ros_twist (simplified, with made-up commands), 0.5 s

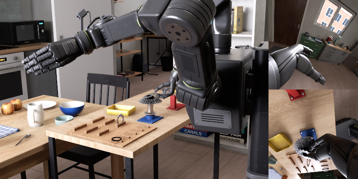R 449 -465 130, 87 39 -31, -33 -2 -94, 6, tips 13 30 105, 20 49 106, 5 48 105, -9 34 53, -18 33 46. L 450 405 424, 89 4 -45, 4 -100 0, 81, tips 13 10 103, 18 -89 104, 3 -89 105, -11 -90 102, -24 -88 86. Base. Camera -186 1182 567, 41 -88 -23, -91 -41 -3

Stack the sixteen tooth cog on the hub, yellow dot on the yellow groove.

right_twist: {linear: {x: -0.040, y: -0.020, z: 0.016}, angular: {x: -0.22, y: -0.17, z: 0.23}}
right_gripper: {position: 0.010}
right_thumb: {thumb_x: -0.002, thumb_y: -0.002, thumb_z: 0.000}
right_index: {index_x: 0.000, index_y: 0.003, index_z: 0.000}
right_middle: {middle_x: 0.000, middle_y: 0.006, middle_z: 0.000}
right_ring: {ring_x: 0.000, ring_y: 0.000, ring_z: 0.002}
right_little: {little_x: 0.000, little_y: 0.001, little_z: 0.004}
left_twist: {linear: {x: 0.000, y: 0.000, z: 0.000}, angular: {x: 0.00, y: 0.00, z: 0.00}}
left_gripper: {position: 0.081}
left_thumb: {thumb_x: 0.000, thumb_y: 0.000, thumb_z: 0.000}
left_index: {index_x: 0.000, index_y: 0.000, index_z: 0.000}
left_middle: {middle_x: 0.000, middle_y: 0.000, middle_z: 0.000}
left_ring: {ring_x: 0.000, ring_y: 0.000, ring_z: 0.000}
left_little: {little_x: 0.000, little_y: 0.000, little_z: 0.000}
cmd_vel: {linear: {x: 0.000, y: 0.000}, angular: {z: 0.000}}
